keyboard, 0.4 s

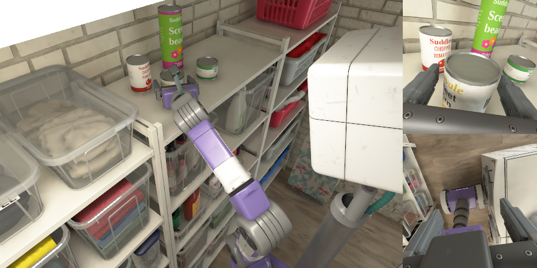R 714 730 542, 0 100 0, 78 0 -62, 94. L -82 408 706, -28 14 95, 96 0 28, 94. Camera 2025, 1 66 75, 100 -2 0

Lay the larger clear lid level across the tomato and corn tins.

L> d8 r6 s27
